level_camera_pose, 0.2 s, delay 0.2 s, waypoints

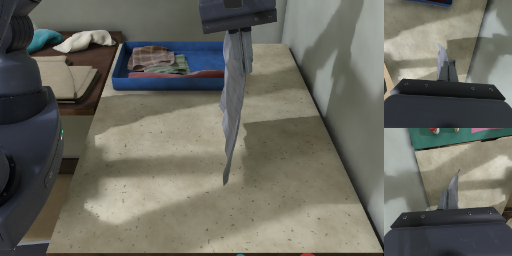R 86 300 589, 18 98 0, -98 18 0, 3. L 87 300 843, 18 98 0, 98 -18 0, 2. Base. Camera 611, 0 59 81, 100 0 0
R521575397518598500402518500003 L522575461518598500598482500002 B500500500

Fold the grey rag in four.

R528578397515599500401515500004 L528578461515599500599485500003 B500501500
